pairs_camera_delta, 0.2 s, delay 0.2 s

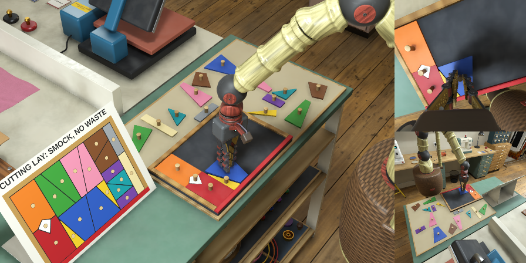R 91 91 1772, -1 73 69, 82 -38 42, 12. Base. Camera 1354, -1 -72 -69

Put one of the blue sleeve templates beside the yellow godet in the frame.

position x=+0 y=+5 z=+0 grip=-12 | base forward=+0 left=+0 turn_left=+0.0
